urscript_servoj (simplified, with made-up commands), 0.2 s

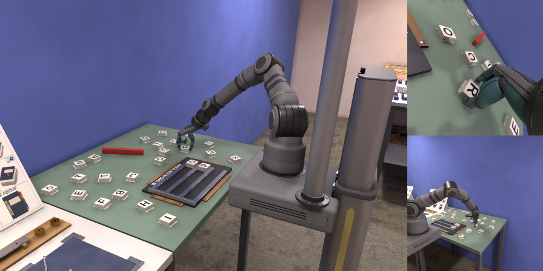R joints 62 56 39 94 3 18 -64, 526 -185 14, 0 0 -100, 95 32 0, 20, tips 13 16 104, 13 62 106, 5 36 62. Torso joints 550. Base. Camera -128 996 587, 40 -84 -35, -90 -44 3
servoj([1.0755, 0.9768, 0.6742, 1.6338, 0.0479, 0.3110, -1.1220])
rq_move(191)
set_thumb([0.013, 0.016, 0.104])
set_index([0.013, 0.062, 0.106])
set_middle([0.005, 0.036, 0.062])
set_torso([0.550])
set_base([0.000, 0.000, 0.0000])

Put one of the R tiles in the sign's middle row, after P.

servoj([1.0902, 0.9258, 0.6908, 1.6525, 0.0557, 0.3437, -1.1119])
rq_move(246)
set_thumb([0.016, 0.047, 0.093])
set_index([0.018, 0.031, 0.094])
set_middle([0.005, 0.036, 0.059])
set_base([0.000, 0.000, 0.0001])
